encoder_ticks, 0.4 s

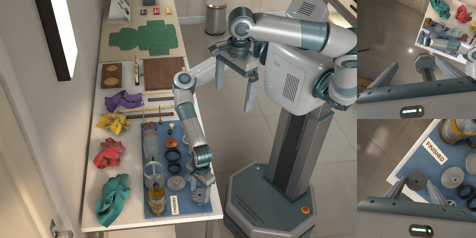R joints 83 5 -108 76 -94 70 -112, 625 49 50, 1 0 -100, 9 -100 0, 74. L joints 147 17 -126 70 -36 99 -141, 584 145 647, 0 0 -100, 0 -100 0, 128. Torso joints 732. Base. Camera 1252 802 1377, -42 -61 -67, -82 57 -1
2990,2105,824,2918,984,2850,777,74,3725,2238,611,2846,1640,3174,449,128,732,0,0,2048

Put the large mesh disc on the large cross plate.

3031,2278,797,3174,939,2840,863,72,3725,2238,611,2846,1640,3174,449,128,732,0,0,2048
